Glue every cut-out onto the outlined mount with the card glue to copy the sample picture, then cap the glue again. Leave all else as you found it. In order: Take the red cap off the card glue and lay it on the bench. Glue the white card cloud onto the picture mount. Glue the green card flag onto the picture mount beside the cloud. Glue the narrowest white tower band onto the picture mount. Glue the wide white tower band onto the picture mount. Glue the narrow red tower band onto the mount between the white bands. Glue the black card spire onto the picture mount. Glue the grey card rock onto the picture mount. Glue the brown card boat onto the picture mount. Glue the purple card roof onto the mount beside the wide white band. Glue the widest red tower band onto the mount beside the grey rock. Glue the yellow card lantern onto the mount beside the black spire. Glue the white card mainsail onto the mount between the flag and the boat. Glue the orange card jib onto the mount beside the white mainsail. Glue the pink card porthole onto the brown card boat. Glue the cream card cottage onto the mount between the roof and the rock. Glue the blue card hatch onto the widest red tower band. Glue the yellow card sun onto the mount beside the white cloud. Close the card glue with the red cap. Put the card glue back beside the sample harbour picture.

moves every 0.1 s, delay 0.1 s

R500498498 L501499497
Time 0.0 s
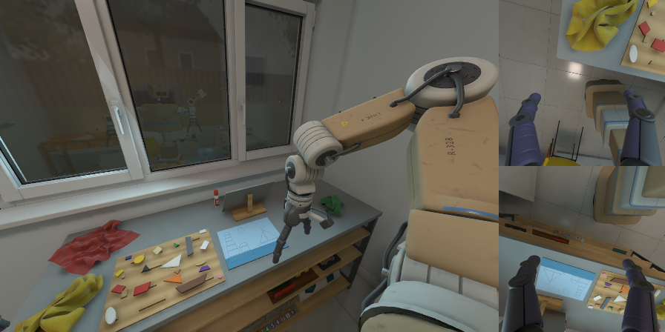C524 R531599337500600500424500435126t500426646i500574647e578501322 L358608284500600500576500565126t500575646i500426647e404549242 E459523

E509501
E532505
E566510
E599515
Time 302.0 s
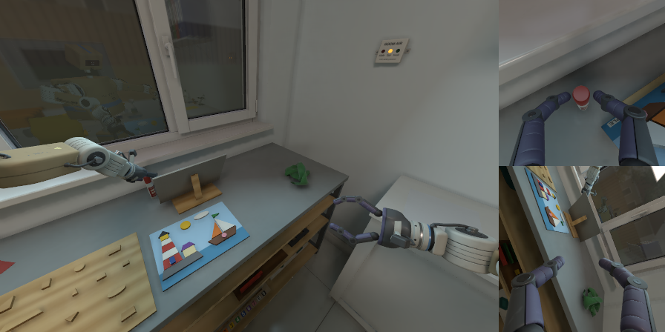C532 R561590331418519554512413548054t500465646i500535646e633562237 L388607398488573568599501516035t500526646i500475646e382539299 E514531

L502488489
L503482484t500506500
L504478479500500501500i500497500
L502473473
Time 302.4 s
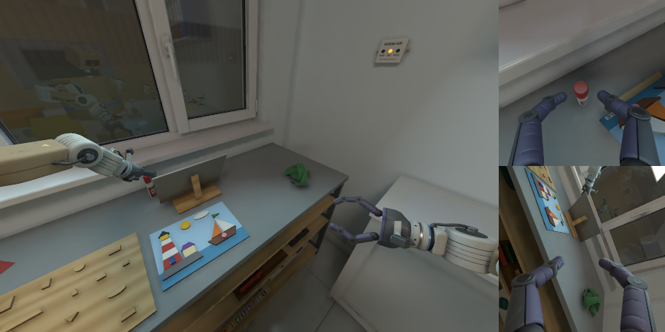C532 R561590331418519554512413548054t500465646i500535646e633562237 L389602393488573568599501516048t500533646i500468646e379537295 E514531

L501469469
L500468467
L500468466
L500474472
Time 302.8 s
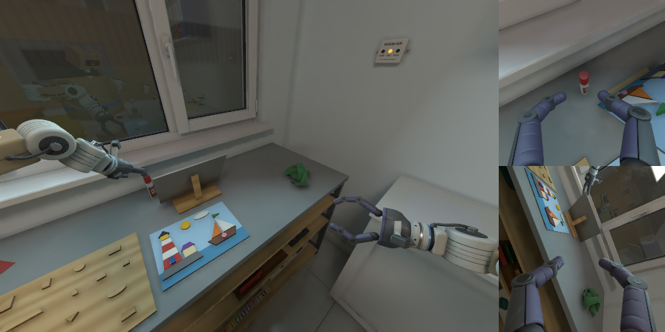C532 R561590331418519554512413548054t500465646i500535646e633562237 L389590380488572568599502516049t500533646i500468646e372535286 E514531

L500481479
L500490489
hold
hold
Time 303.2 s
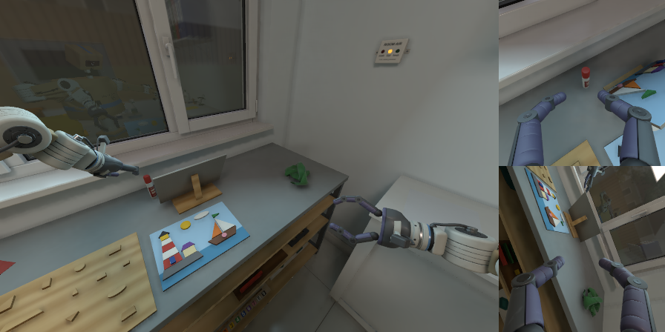C532 R561590331418519554512413548054t500465646i500535646e633562237 L389584373488572568599502516049t500533646i500467646e368535281 E514531

hold
hold
hold
hold
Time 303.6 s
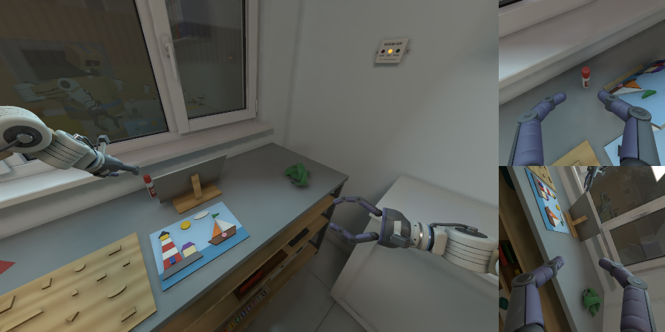C532 R561590331418519554512413548054t500465646i500535646e633562237 L389584373488573568599502516049t500533646i500467646e369535281 E514531

hold
hold
hold
hold
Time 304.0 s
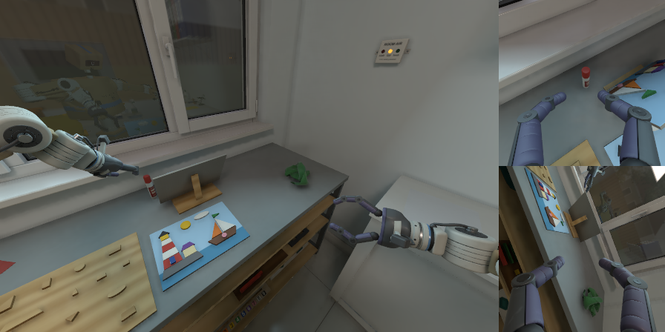C532 R561590331418519554512413548054t500465646i500535646e633562237 L389584373488573568599502516049t500533646i500467646e369535281 E514531

done
